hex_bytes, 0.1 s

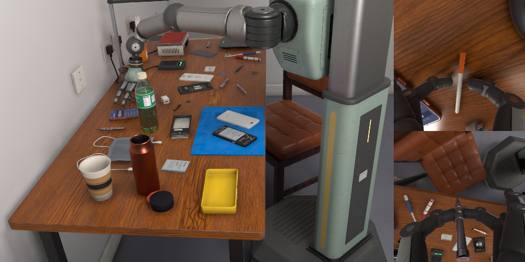R 344 556 1886, 0 100 0, 13 0 -99, 5, tips 0 -13 129, 23 81 144, 0 10 131, -23 81 144. L -320 766 1655, -10 99 -12, 61 16 78, 22, tips 0 21 129, 23 -102 129, 0 -18 131, -23 -103 129. Base. Camera 770, -4 49 87, 100 8 0

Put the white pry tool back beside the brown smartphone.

800800800800800800FFF8008008008008008008008008008008008007FB7F37B9800800800D1B8007F27FE800800800800800800800800800800800800
